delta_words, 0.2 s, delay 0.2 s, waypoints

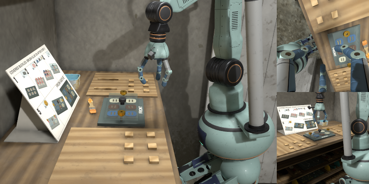R 75 344 1035, 0 100 -1, -69 1 72, 71, tips 0 -43 147, 38 22 146, -37 21 147. Base. Camera 539, 1 36 93, 100 -3 0

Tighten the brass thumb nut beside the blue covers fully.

R right 3 up 1 near 1 tipaway 1 open 1t500499499i501500500m500500500 B500500500
